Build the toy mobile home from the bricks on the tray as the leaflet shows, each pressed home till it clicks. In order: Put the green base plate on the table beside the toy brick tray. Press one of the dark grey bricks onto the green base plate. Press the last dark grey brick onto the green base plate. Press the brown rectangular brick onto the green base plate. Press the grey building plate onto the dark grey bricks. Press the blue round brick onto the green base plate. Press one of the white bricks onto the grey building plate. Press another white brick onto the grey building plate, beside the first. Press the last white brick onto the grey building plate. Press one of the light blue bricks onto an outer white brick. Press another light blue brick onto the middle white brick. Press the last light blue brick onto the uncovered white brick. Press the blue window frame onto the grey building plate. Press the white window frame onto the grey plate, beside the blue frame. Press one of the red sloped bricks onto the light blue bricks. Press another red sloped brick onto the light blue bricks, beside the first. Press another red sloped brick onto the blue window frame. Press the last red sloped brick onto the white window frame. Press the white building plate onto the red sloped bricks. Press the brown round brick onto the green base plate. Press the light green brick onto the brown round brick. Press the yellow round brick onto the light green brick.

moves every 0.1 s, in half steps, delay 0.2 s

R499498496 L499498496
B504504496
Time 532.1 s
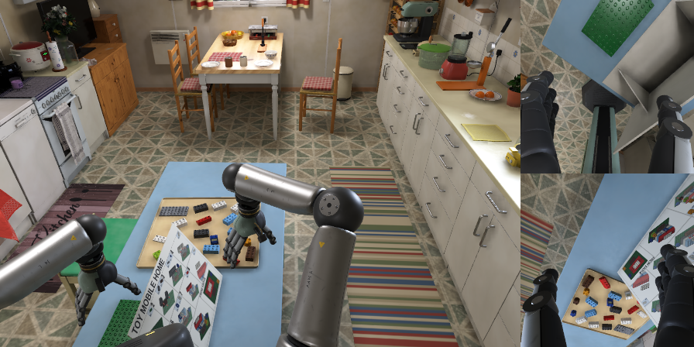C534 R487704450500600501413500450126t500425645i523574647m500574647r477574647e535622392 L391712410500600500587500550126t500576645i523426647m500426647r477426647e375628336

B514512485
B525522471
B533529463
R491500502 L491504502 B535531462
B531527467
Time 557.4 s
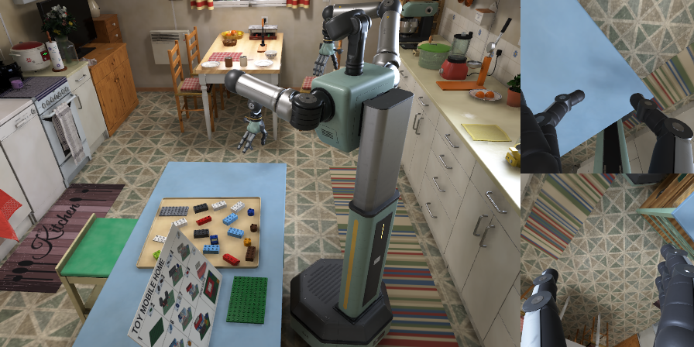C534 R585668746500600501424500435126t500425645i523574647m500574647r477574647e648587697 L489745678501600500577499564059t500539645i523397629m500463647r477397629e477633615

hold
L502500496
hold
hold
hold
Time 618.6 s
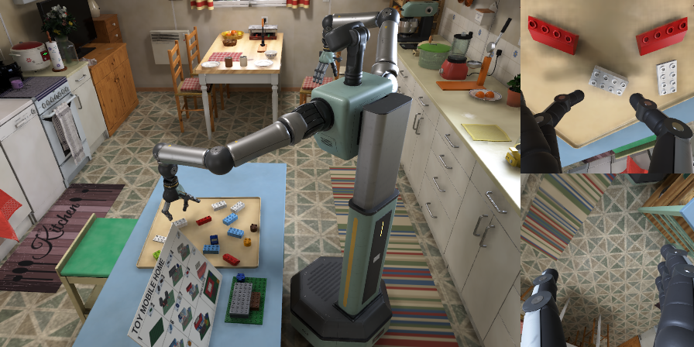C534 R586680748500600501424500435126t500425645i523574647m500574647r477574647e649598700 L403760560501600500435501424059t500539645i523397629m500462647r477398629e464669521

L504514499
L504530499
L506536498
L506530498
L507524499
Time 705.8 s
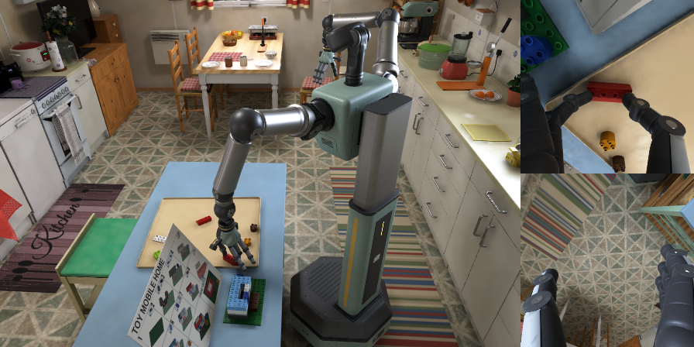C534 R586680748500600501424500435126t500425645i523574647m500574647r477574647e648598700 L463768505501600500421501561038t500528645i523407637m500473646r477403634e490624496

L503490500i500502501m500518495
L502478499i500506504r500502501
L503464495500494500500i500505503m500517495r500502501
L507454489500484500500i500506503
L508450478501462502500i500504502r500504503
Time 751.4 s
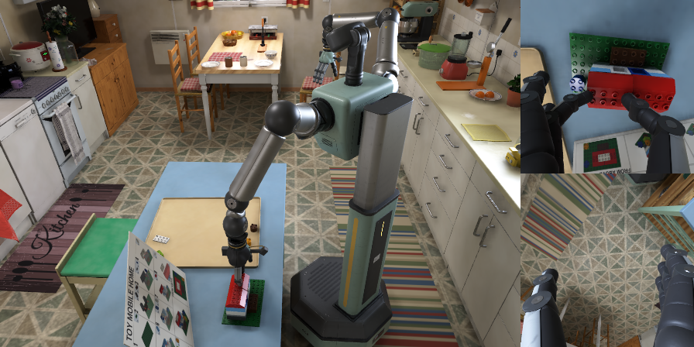C534 R586680748500600501424500435126t500425645i523574647m500574647r477574647e648598701 L477751464502600499491499400036t500528644i523422645m500474646r477422645e516614486

L503502500t500506502i500481489m500489504r500481489
L503508500
L504510499t500508503i500483489r500483489
R503502498 L503500500t500508503i500492494m500490503r500491493
Lt500508503i500496496r500493494
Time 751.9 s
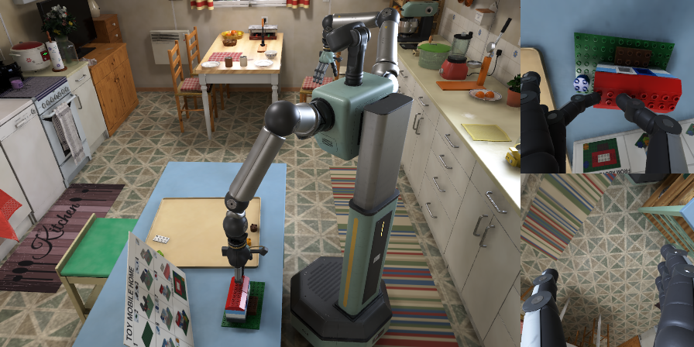C534 R586680748500600501424500435126t500425645i523574647m500574647r477574647e648598701 L477751464502600499492499400021t500521643i523406637m500482644r477407637e516615486

Lm500498500r500494495
Lt500501500i500496497
Lm500501500
L506496501
L503488500t500499500
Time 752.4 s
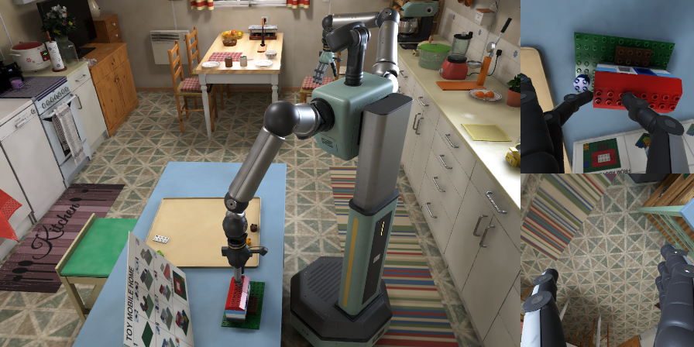C534 R585680748500600501424501435126t500425645i523574647m500574647r477574647e648598701 L476751464502600499491499400036t500528645i523404635m500474646r477398629e516614486

L503478500t500502500i500496496m500498500
L504472499t500506500m500494500
L504472499t500509500m500491500
L503484500i500497498m500492500
hold
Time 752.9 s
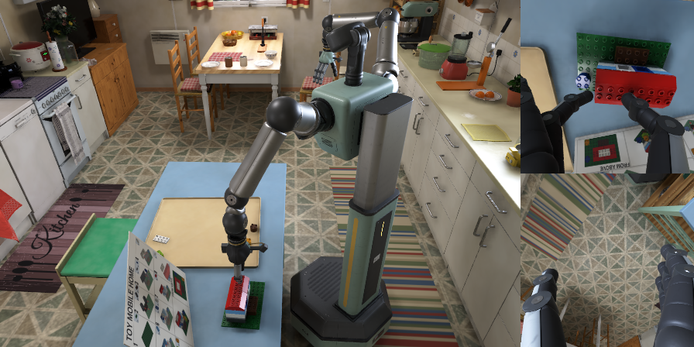C534 R586680748500600501424501435126t500425645i523574647m500574647r477574647e648598701 L477746464502600499491499400038t500529645i523401632m500473647r477397629e518611487

L503500498i500496496
L503500498
hold
Lt500499500i500499499m500501500
L505508493t500496500m500504500
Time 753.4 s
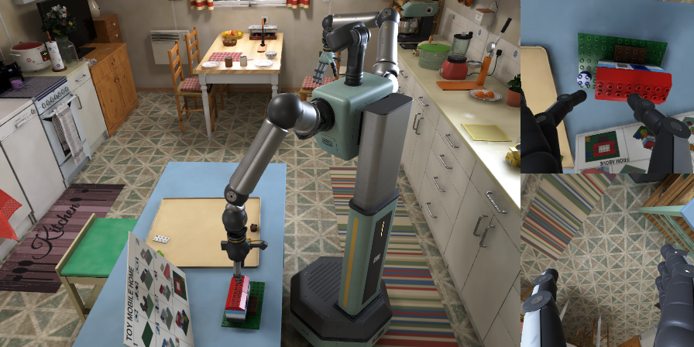C534 R586680748500600501424500435126t500425645i523574647m500574647r477574647e648598701 L476744464502600499491499400053t500536645i523398630m500465647r477397629e518610488

L505520483501504504500t500495500m500505500
L504522482t500495500m500505500
L503512490t500495500m500505500
L503506498t500495500m500505500
L503506500t500497499i500501501m500505499
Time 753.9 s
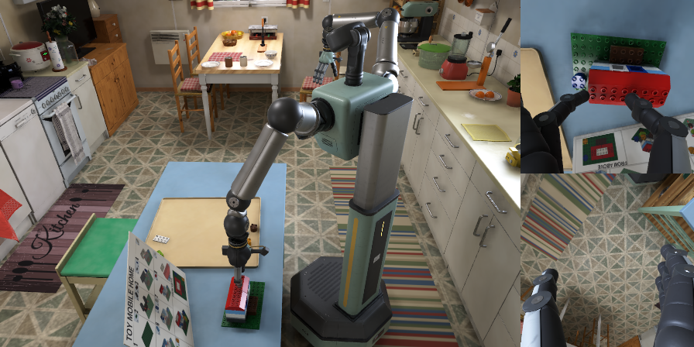C534 R586680748500600501424500435126t500425645i523574647m500574647r477574647e648598701 L477748461500600499490499401045t500532645i523397629m500470647r477397629e518612486

L503508500t500493498i500504503m500510497r500503502
L504510499t500499500i500500501m500501500r500501500
R504500499 L504512499t500496499i500501501m500505499r500501500
L503512500t500501501i500498498m500496502r500498498
L504512502i500499499
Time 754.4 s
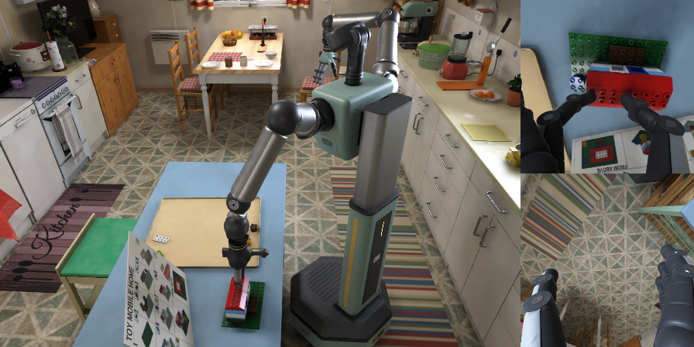C534 R586680748500600501424500435126t500425645i523574647m500574647r477574647e648598701 L477750461500600499490499401032t500526644i523399630m500477645r477400631e517614486

L503516500r500499500
L503522500m500495502r500499500
L503528500
L503530500t500502501m500494503
L503536500
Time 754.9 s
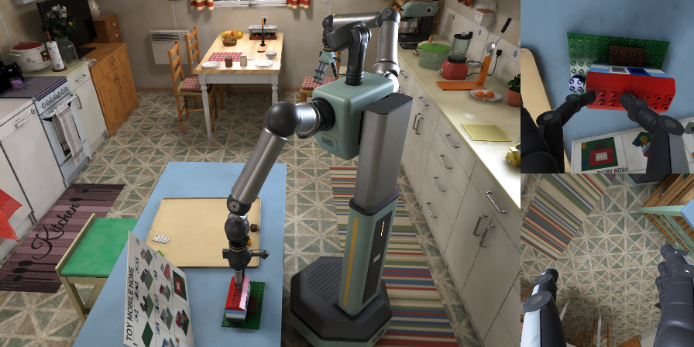C534 R586680748500600500424500435126t500425645i523574647m500574647r477574647e648598701 L477751461500600499490499401031t500526644i523397629m500477645r477397629e516615485

L504538502m500496503
L502538503t500499501i500502502m500503501r500502501
Lt500495499i500505504m500509499r500505504
Lt500492499i500506505m500513498r500508506
Li500506505m500514498r500507505
